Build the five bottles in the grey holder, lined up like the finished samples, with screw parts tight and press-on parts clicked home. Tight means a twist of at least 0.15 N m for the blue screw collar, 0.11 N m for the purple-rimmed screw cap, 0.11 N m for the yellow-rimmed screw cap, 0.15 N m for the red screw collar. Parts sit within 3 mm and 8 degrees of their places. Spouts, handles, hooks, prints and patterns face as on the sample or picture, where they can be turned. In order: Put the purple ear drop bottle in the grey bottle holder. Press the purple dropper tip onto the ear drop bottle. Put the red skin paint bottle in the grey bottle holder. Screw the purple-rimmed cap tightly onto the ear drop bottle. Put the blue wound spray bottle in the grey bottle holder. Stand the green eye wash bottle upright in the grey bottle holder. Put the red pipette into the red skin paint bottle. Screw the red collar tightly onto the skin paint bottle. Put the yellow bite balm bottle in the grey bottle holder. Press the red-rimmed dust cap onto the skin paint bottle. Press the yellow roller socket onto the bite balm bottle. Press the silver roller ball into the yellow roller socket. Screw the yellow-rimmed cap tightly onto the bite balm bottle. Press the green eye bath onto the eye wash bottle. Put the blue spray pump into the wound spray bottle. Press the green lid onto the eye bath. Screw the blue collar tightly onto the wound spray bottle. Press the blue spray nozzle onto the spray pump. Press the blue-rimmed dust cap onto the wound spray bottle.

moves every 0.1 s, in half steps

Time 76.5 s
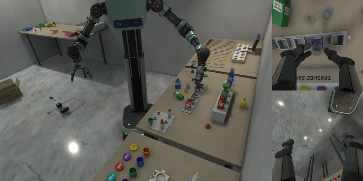C534 R380670564500600500598500519126t500425646i512574647m488574647e370627641 L609699563496600496556506582033t500525645i512475647m488476647e595619640

L496498504500388500500
L497498503500390500500
L496498501500390500500
L496498501499388499500
L496498501499388499500
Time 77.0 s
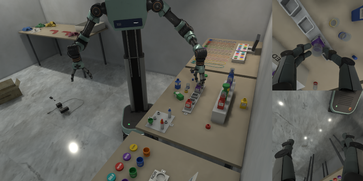C534 R380670564500600500598500519126t500425646i512574647m488574647e370627641 L609699563503600494458506590033t500525645i512475647m488476647e595620642

L497498500500390500500
L497498497500388500500
L497498500500388500500
L499498499500388500500
L499498499500388500500
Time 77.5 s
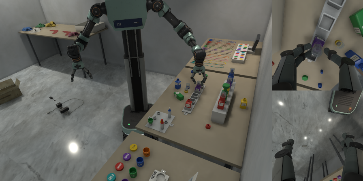C534 R380671564500600500598500519126t500425646i512574647m488574647e370627641 L608699562506600499401506511033t500525645i512475647m488476647e592622639

L500498500500390500500
L500498500500388500500
L501498499500388500500
L501498499499390499500
L503498500500386500500t500499500i500501500m500501500
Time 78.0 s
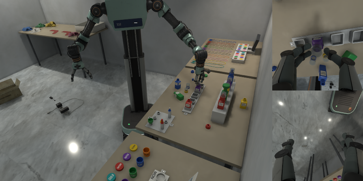C534 R380671564500600500598500519126t500425646i512574647m488574647e370627641 L608699562504600505438506422033t500525645i512475647m488476647e590623635

L501498501500398500500t500495500i500505500m500505500
L501498501501418499500
L501498501500448500500t500495500i500505500m500505500
L500498500500476500500t500495500i500505500m500505500
L500498503t500499500i500505500m500501500
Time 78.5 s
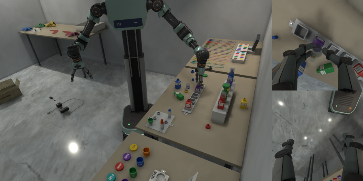C534 R380671564500600500598500519126t500425646i512574647m488574647e370627641 L609699561500600506496506400022t500520646i512481647m488480647e590623633

Lt500496499i500503499m500504499
Lt500488495i500508497m500510496
Lt500481492i500512495m500515495
Lt500485494i500509496m500512496
L499498501500516500500t500485494i500510496m500512496
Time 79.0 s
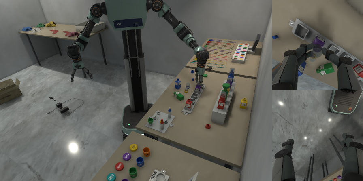C534 R380671564500600500598500519126t500425646i512574647m488574647e370627641 L609700562500600507495507400019t500518645i512483646m488481646e590623633

L499496501500544500500
L497496503499574499500i500510497
L497498503497594500500m500513496
L496498504500606500500
L497498506500610500500t500484494i500511496
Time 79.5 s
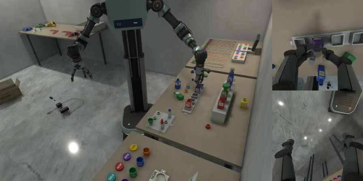C534 R380670564500600500598500519126t500425646i512574647m488574647e370627641 L608699562505600504427506432019t500518645i512483646m488482646e590623635

L499500504500612500500i500512496
L500500506500612500500t500483493m500514495
L500498506500614500500i500513496m500515495
L500498506500610500500t500482492i500514495m500516494
L500498506500610500500t500480491i500515494m500517493
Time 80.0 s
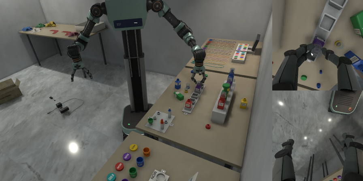C534 R379671564500600500598500519126t500425646i512574647m488574647e370627641 L608700562506600498404506528018t500518645i512483646m488482646e592622640

L501498504500610500500
L501498504500612500500
L503498503500610500500m500517494
L503498503500614500500
L503498503500612500500
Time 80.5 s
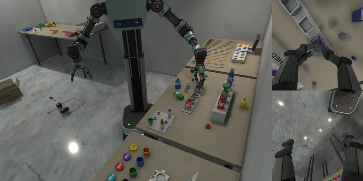C534 R379671564500600500598500519126t500425646i512574647m488574647e370627641 L609700563502600494475506597018t500518645i512483646m488482646e595620642

L503498503500608500500
L504498501500608500500
L503498500500608500500
L501498499500606500500
L501500501500606500500
